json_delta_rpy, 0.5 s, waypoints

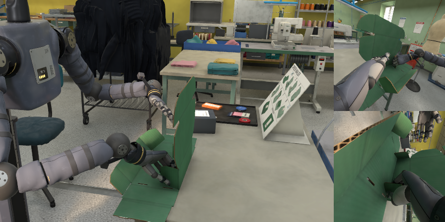R 568 -110 17, 63 -11 -77, 19 98 2, 0, tips 11 45 121, 16 57 126, 4 55 125, -12 53 121, -28 52 109. L 445 163 119, -29 -78 -56, -83 49 -25, 28, tips 56 -103 75, 26 -140 101, 4 -153 102, -18 -145 98, -40 -122 87. Base. Camera 712 -1015 591, -15 93 -34, 99 17 2

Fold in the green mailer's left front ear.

{"right": {"position": {"x": -2.3, "y": -4.7, "z": -19.5}, "rotation": {"roll": -0.6, "pitch": 1.9, "yaw": -0.2}, "thumb": {"thumb_x": 7.8, "thumb_y": 24.3, "thumb_z": -12.7}, "index": {"index_x": 4.1, "index_y": -21.9, "index_z": -9.0}, "middle": {"middle_x": 0.3, "middle_y": -8.4, "middle_z": -3.7}, "ring": {"ring_x": 0.5, "ring_y": -1.7, "ring_z": -0.5}, "little": {"little_x": 0.3, "little_y": -0.3, "little_z": -0.1}}, "left": {"position": {"x": -10.6, "y": -25.5, "z": -18.6}, "rotation": {"roll": 7.5, "pitch": -14.3, "yaw": -15.3}, "thumb": {"thumb_x": 0.1, "thumb_y": 0.0, "thumb_z": 0.0}, "index": {"index_x": 0.3, "index_y": -2.9, "index_z": -3.9}, "middle": {"middle_x": 0.0, "middle_y": 0.1, "middle_z": 0.8}, "ring": {"ring_x": -0.1, "ring_y": -0.1, "ring_z": -0.2}, "little": {"little_x": -0.3, "little_y": -1.3, "little_z": -1.0}}, "base": {"forward": 0.0, "left": 0.0, "turn_left": -0.1}}
